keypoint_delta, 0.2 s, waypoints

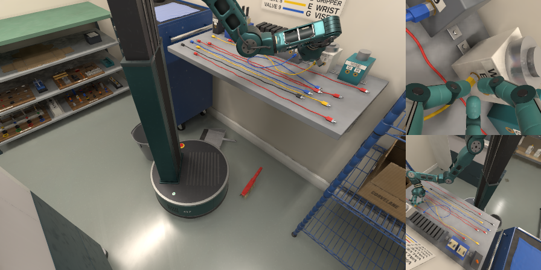R 490 443 884, 57 65 50, 82 -38 -43, 12, tips 0 -13 149, 13 7 153, -13 8 150. Base. Camera 1391, -2 72 69, 100 3 0

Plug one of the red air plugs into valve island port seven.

R480485476514498495524487478t500495503i507504500m498501501 B500500500
